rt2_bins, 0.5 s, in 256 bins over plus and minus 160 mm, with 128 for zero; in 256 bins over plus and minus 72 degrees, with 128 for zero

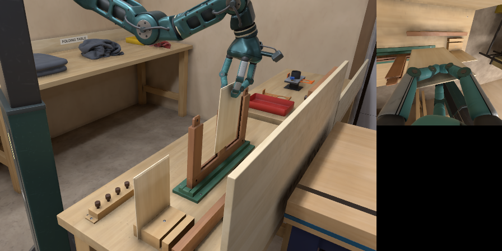R 347 -520 1140, -30 -6 -95, -95 16 29, 0, tips 0 -6 151, 5 3 150, -11 7 153. Base. Camera -242 -1106 1422, 54 73 -43, 81 -58 3

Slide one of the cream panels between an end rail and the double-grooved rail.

0 164 157 150 130 130 126 193 128 128 128 128 128 128 128 128 128 128 128 128
